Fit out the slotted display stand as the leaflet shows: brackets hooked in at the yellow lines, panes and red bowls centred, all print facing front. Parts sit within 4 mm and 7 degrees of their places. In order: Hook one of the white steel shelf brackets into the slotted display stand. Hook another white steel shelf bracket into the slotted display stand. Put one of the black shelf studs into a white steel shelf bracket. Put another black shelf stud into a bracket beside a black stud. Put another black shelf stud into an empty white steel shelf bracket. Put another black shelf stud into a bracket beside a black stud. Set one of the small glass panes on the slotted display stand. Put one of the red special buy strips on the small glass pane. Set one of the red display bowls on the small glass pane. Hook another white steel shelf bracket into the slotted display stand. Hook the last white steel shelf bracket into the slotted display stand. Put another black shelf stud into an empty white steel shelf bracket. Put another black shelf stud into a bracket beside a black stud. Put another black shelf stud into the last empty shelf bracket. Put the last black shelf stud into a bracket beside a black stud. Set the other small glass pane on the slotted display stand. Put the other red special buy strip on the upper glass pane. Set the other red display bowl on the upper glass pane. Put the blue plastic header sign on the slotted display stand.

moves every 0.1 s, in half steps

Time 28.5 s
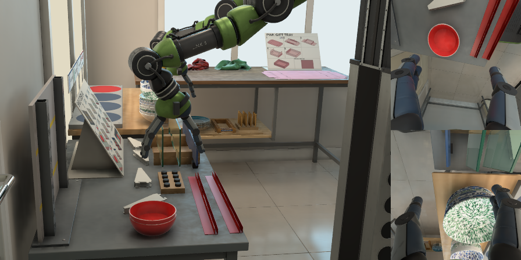C516 R482614777500600500403500475126t500425646i512574647m488574647e534525732 L486603555500600500597500525126t500575645i512426647m488426647e545510571

R503496498t500501500i500499500m500499500 L507496500t500499500i500501500m500501500
R505492496500496503500t500509500i500491500m500491500 L510504510t500491500i500509500m500509500
R508484494498488507500t500512500i500488500m500488500 L515516524497500502500t500488500i500512500m500512500
R517474490497480512500t500511500i500489500m500489500 L521530539496502505500t500489500i500511500m500511500
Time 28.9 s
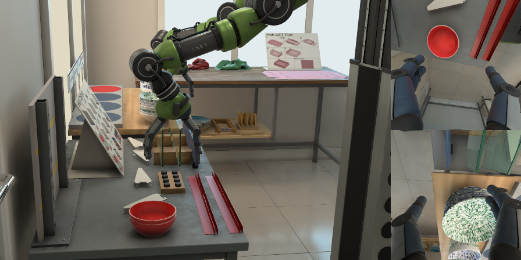C516 R482613776498600499404498471111t500435646i512563647m488563647e537527731 L486605558500600499597500525112t500565646i512436647m488436647e546511572

R525462484496472518500t500510499i500490499m500490499 L527540550496502505500t500489500i500511500m500511500
R533452478495466524500t500511500i500489500m500489500 L528544554496502505500t500489500i500511500m500511500
R537446475495464526500t500511500i500489500m500489500 L527544557496502505500t500489500i500511500m500511500
R538444474495462526500t500512500i500488500m500488500 L527544557495502506500t500489500i500511500m500511500
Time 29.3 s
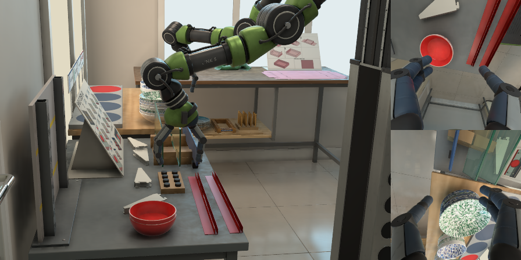C516 R487605773485599494413484453086t500448646i512551647m488551647e552541724 L491613567497600496597504524086t500552646i512449647m488449647e554524578

R540442473497462527500t500511500i500489500m500489500 L529542556495502506500t500489500i500511500m500511500
R541442472497462527500t500511500i500489500m500489500 L530540557496502508500t500489500i500511500m500511500
R543442471497462527500t500511500i500489500m500489500 L534538557496502508500t500489500i500511500m500511500
R544440472497464527500t500504500i500496500m500496500 L538534559496502508500t500489500i500512500m500512500
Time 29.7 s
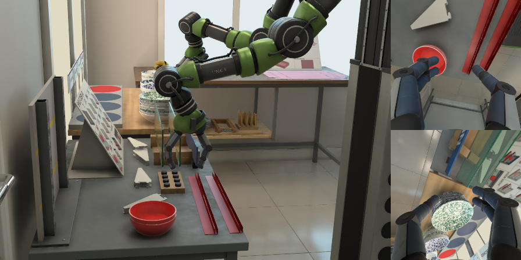C516 R493595768471595487430470435059t500461646i512538647m488538647e567549716 L495620578493599493597509523060t500539646i512462647m488462647e563533585

R544440472497464527500t500515497i500489498m500489498 L540530558496502508500t500496499i500503499m500503499
R543440471497464527500t500504499i500497499m500497499 L543528558496502508500t500486497i500511498m500511498
R545440470497462527500t500513497i500489498m500489498 L544524560496502508500t500496499i500503499m500503499
R545440470497462527500t500496501i500502501m500502501 L546522558496502505500t500487498i500510499m500510499
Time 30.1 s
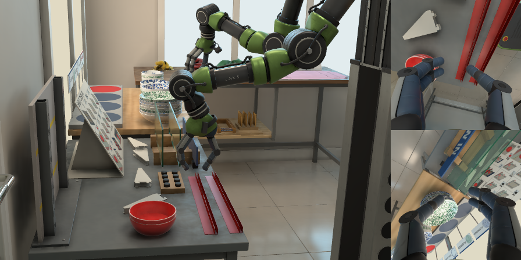C516 R501584763460589478452459422041t500472644i512530645m488530645e578552711 L502625588488599490597514521041t500529644i512470646m488470646e573541590

R545440470499462528500 L547518557496502505500t500503501i500499501m500499501
R545440470499464528500 L549516556496502505500
R545440470500464527500 L552512556498502507500i500497501m500497501
R546440468500464527500 L553510555498504507500
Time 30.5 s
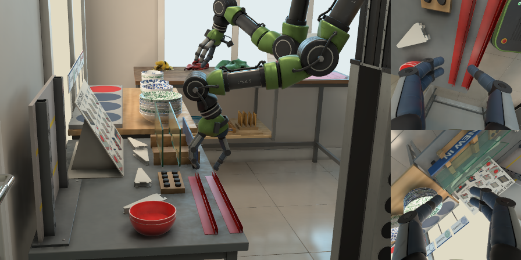C516 R508574757452581468478453414052t500465645i512534647m488534647e587554705 L511628598485598488596518520044t500531645i512470647m488470647e584546594

R545440467500462527500 L553508555496504505500
R545440467499462528500 L553506555496504505500
R543440468499464528500 L555504554496502505500
R543440468500464527500 L556504556496502505500
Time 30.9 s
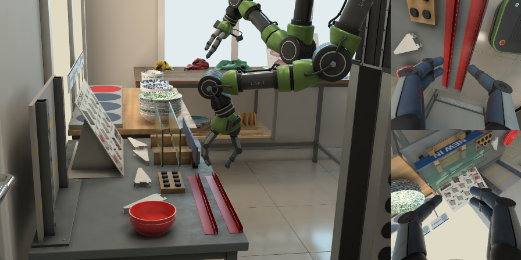C516 R515563752447573456506452413052t500465645i512534647m488534647e592555701 L520629608481597486596521517044t500531645i512470647m488470647e594550597

R545440467500464527500 L558504554498504504500
R547440466500464527500 L556502553498504504500
R547442466501464529500 L556502553498504504500
R547442466501462529500 L552502551498504504500
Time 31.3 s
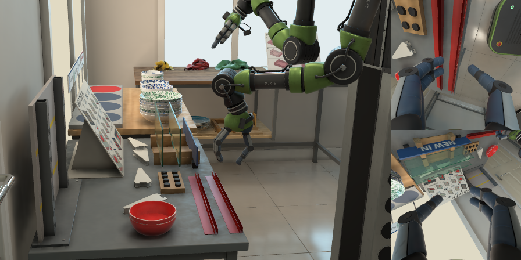C516 R523553746446564445533456416052t500465645i512534647m488534647e594555698 L529630618478596484596524515044t500531645i512470647m488470647e603553597

R545442467501462529500 L549502546498502504500
R543442468500464527500 L535500531500502503500
R543444468502466526500 L520500517
R539452472502470523500
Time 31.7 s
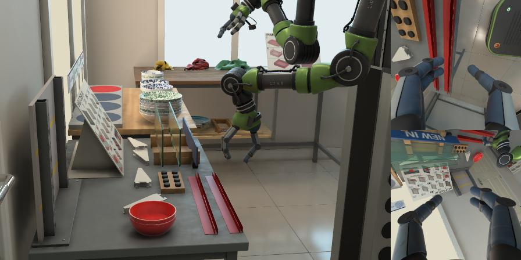C516 R531543740450557435557464426052t500465645i512534647m488534647e595555698 L534630624477596484596526513044t500531645i512470647m488470647e608553597

R532464476501476519500 L503500500500500500500
R521476485499484513500
hold
R505494496500496503500 L503498498
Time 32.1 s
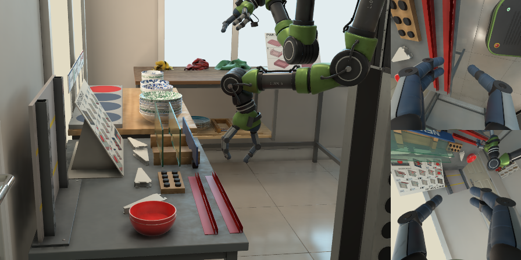C516 R534539737452553431565469431052t500465645i512534647m488534647e594555698 L534630624477596484596526513044t500531645i512470647m488470647e608553597

R503498498
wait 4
R505498496 L503498498
hold
hold
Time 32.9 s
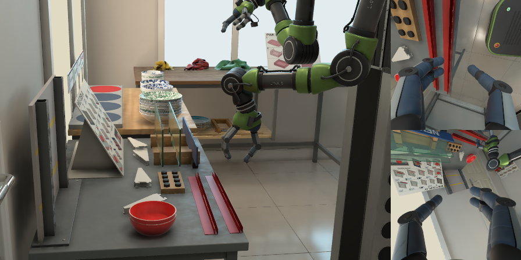C516 R534539737452553430566469431052t500465645i512534647m488534647e594555698 L535630623477596484596526513044t500531645i512470647m488470647e609553597

hold
hold
B505499499
B513499498
B522498496
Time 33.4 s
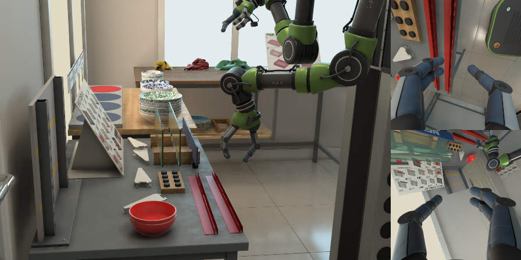C516 R533538737452553430566469431052t500465645i512534647m488534647e592555698 L533629623476596484596526513044t500531645i512470647m488470647e606553597

B530497495
B538495494
B545495493
R496500498 B550494491
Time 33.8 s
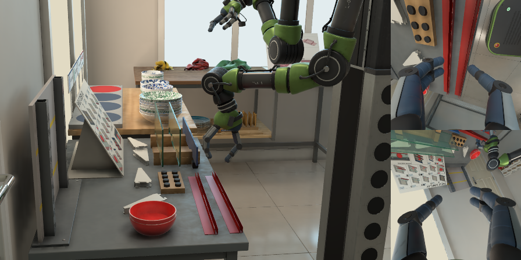C516 R518538736450553431564469430052t500465645i512534647m488534647e578555696 L517630623476596484596526511044t500531645i512470647m488470647e590553595

B554494490
L502500499 B558493490
B561493490
B561493490
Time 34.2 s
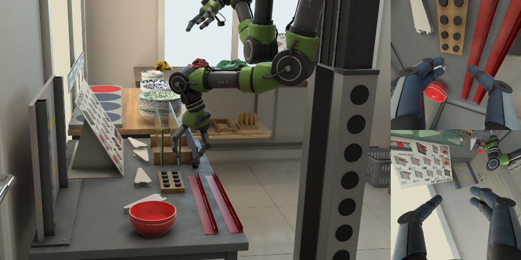C516 R496538736448553433562469428052t500465645i512534647m488534647e554555694 L491630623476596485596526508044t500531645i512470647m488470647e564553593

B561493490
B559493490
B556494490
B552494491
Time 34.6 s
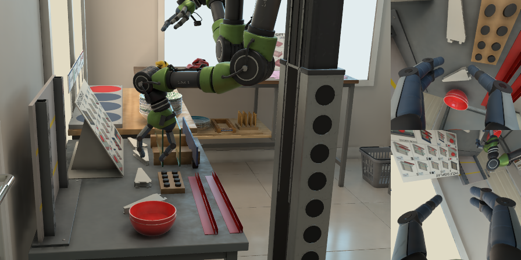C516 R473539737447553434560469426052t500465645i512534647m488534647e531555693 L465630623476596486597525506044t500531645i512470647m488470647e537553591

B547495492
B540496493
B533496494
B526497496
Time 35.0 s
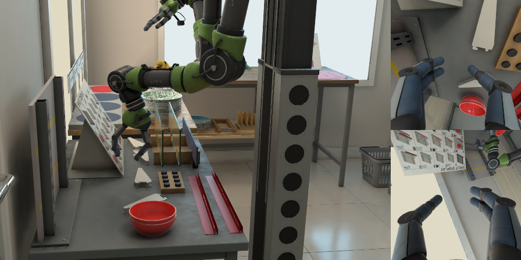C516 R457539737445553435558469425052t500465645i512534647m488534647e514555693 L446630624475596486597525503044t500531645i512470647m488470647e518554591

B517498498
B508499499
hold
hold
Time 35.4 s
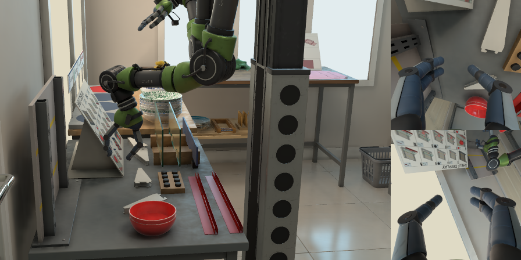C516 R453539738445553436558469425052t500465645i512534647m488534647e509555693 L442630625475596486597525503044t500531645i512470647m488470647e513554590

hold
hold
hold
R499502498 L499502498
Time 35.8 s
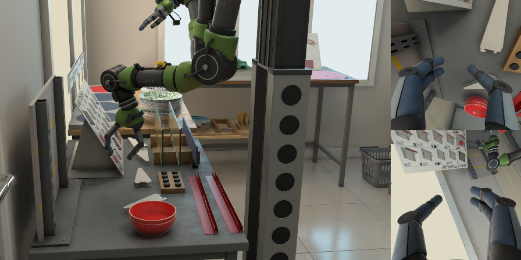C516 R454538738445553436558469425052t500465645i512534647m488534647e509555693 L442630625475596486597526503044t500531645i512470647m488470647e513553591

R502510499e500512500 L502512499e502512499
R506522498e500524500 L504524499e502524499
R506528498e500534500 L504530499e502534499
R503522498e500528500 L503522498e500528500
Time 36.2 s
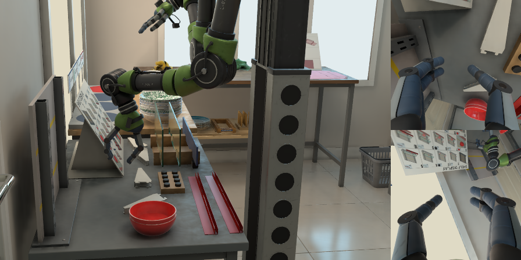C516 R453542738445553436558469425052t500465645i512534647m488534647e509558692 L442633625475596486597526503044t500531645i512470647m488470647e513557591

hold
hold
R503500498 L502500499
hold
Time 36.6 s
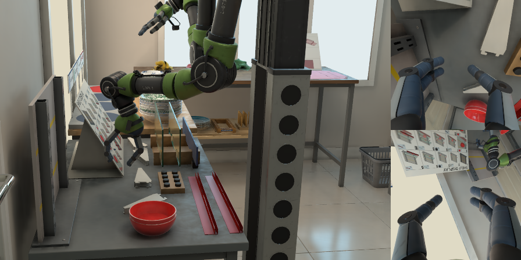C516 R453543738445553436558469425052t500465645i512534647m488534647e509560693 L442635625475596486597526503044t500531645i512470647m488470647e513559591

hold
hold
L511506514498500497500
L521512532494500492500
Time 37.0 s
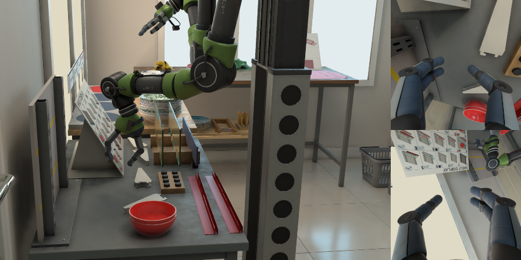C516 R453544738445553436558469425052t500465645i512534647m488534647e509560693 L443635626476596486597525503044t500531645i512470647m488470647e512558591

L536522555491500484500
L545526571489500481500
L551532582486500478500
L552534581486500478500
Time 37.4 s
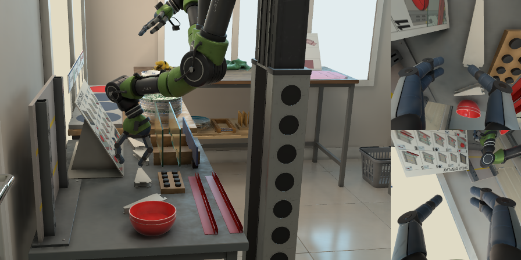C516 R453544738445553436558469425052t500465645i512534647m488534647e509560693 L450641638487597478599514501044t500531645i512470647m488470647e506556598

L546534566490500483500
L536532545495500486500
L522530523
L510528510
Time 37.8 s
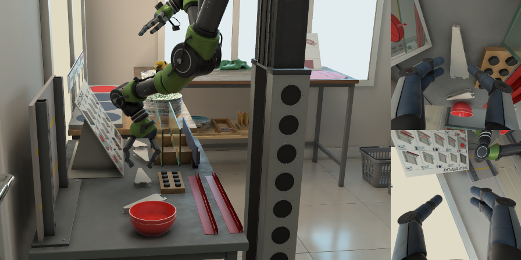C516 R453544738445553436558469425052t500465645i512534647m488534647e509560692 L456647646494596474600506501044t500531645i512470647m488470647e499552608

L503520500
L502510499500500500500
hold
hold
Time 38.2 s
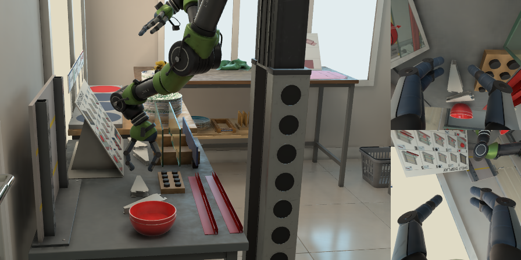C516 R453544738445553436558469425052t500465645i512534647m488534647e509560692 L456649646495596474600506501044t500531645i512470647m488470647e497551610

hold
L500490483500502500500
L500484463500504500500
L502486442500506500500
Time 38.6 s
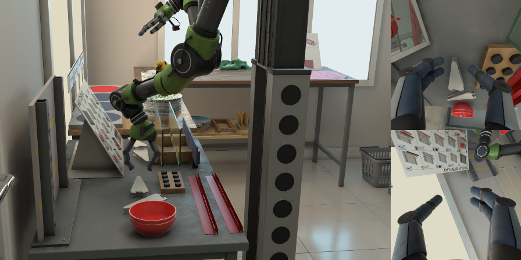C516 R453544738445553436558469425052t500465645i512534647m488534647e509560692 L456647643494596474600506499044t500531645i512470647m488470647e499552608

L503494430500506500500
L503502433500506500500
L502508442500506500500
L503510453
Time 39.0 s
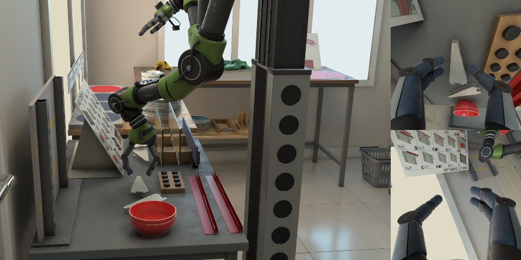C516 R453544737445553436558469425052t500465645i512534647m488534647e509560692 L456648632494597475600505496044t500531645i512470647m488470647e504556600

L503508463500504500500
L505506476
L503502488
hold
